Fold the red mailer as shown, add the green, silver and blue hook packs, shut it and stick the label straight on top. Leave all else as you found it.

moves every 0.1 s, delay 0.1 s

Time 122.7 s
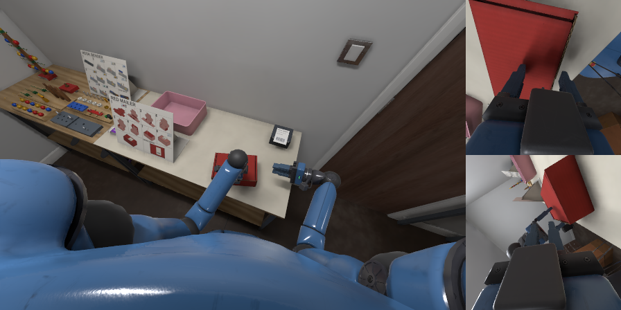C557 R549663338411527537515593467022e561652247 L506680337503598519491519402070e459651268

R505505515514486469500 L470477512502500498500
R505505515514486469500 L462489516501501499473
R506505516514486469500 L459494518501500499500
R507505517513485469500 L459495518502500499479
R508504517513486469500 L459495517502500501500
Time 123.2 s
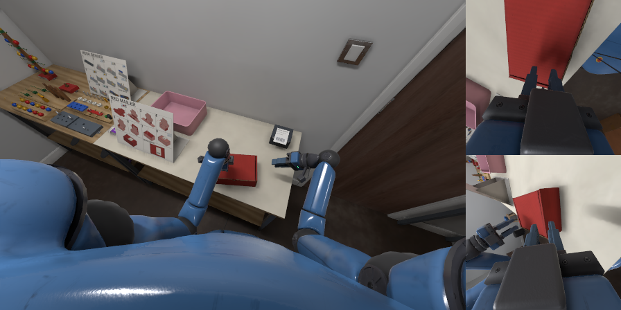C557 R552666347434570528573568505022e564649261 L487670346507597522492523403019e454651269

R508503517514486469503 L460495517501499502488
R509503519514486469500 L468496514501499501500
R510503521514486469505 L477497509501500501500
R510503521514486470500 L488498505
R510503522514486469506
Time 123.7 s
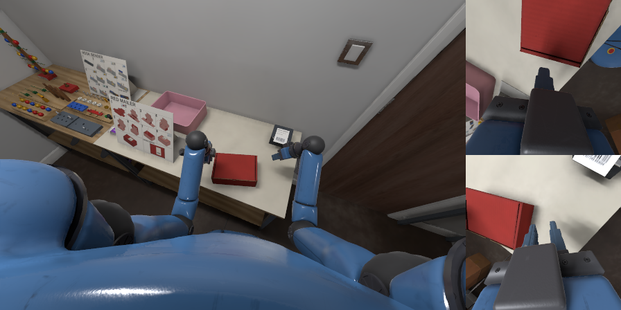C557 R557668358475590536591510539027e559648265 L470668353506597524491525403000e452651272

R511504524514486469500
R512504525514486470509
R513505527514486469500
R513506530514486469510
R512507531514486469500
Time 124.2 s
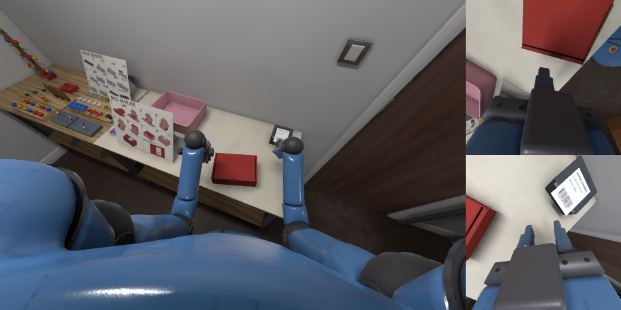C557 R563670371511583555569454556042e556649263 L470668354505597524491525403000e452651272

R512507530514487470504
R509505524511489476500
R506503516508492483500
R503502508505496491500
hold
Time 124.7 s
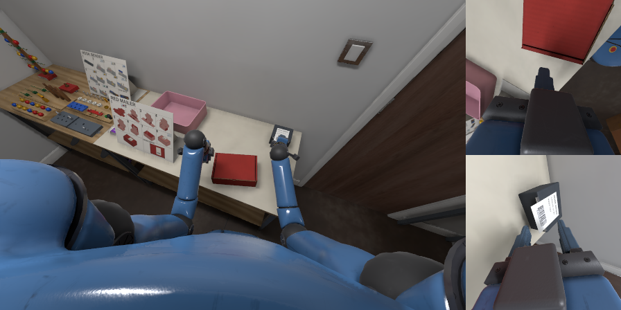C557 R568673385531558575523418553056e554649262 L470668354505597524492525403000e452651272

hold
R500500500500500501500
hold
R502504504
R504510510
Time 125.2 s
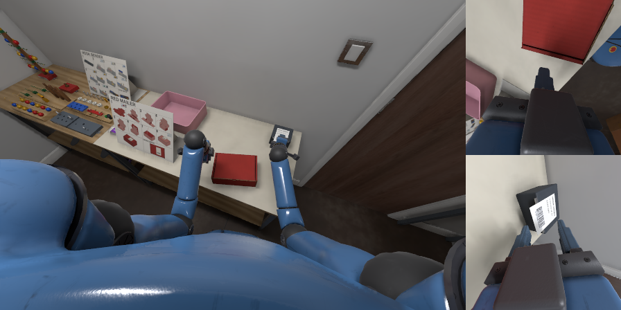C557 R568673386531556577521417552056e554649261 L470668354505597524492525403000e452651272

R505513515500499500500
R505514516
R506511514
R505508511
R502505507
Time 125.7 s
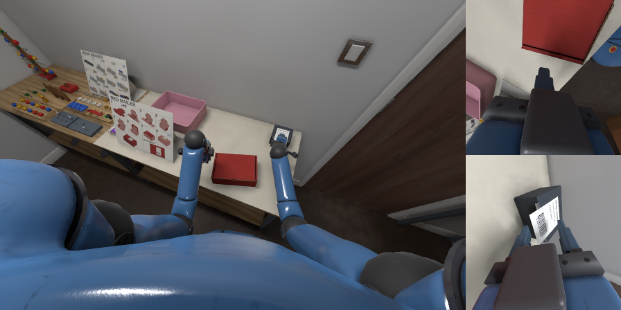C557 R571680393531556577521417552056e555647268 L470668354505597524492525403000e452651271

hold
hold
R500499499500500500460
R500499500500500500460
R500500500500500500460
hold
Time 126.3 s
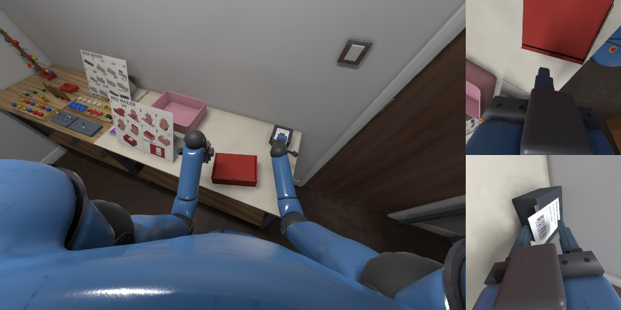C557 R572681395531556577521417552056e555646270 L470668354505597524492525403000e452651272

hold
R500499500500500500460
R501498502501500500471
R502500504
hold
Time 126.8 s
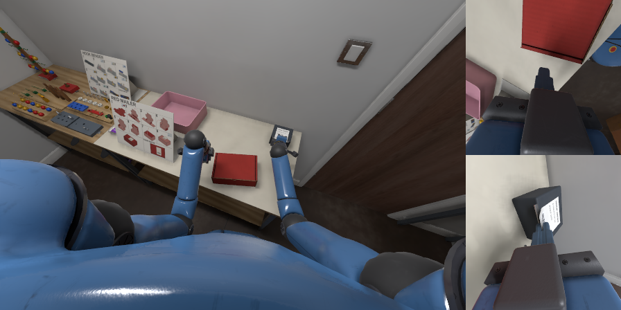C557 R572680395531555577521417551000e555646270 L470667354505597525492525404000e453651272

hold
hold
hold
R500494499
R498482496498500501500
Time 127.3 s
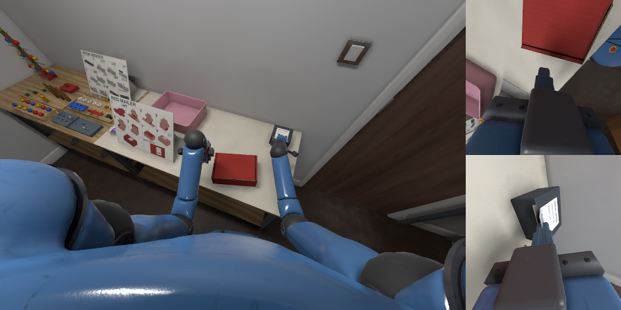C557 R572680395531555577521417551000e555646270 L470668354505597524492525404000e452651272

R492467489495499502500
R485459482491498503500 L500499498501500500500
R477461477488497504500
R469469474486496505500
R462478473486495505500 L500500501
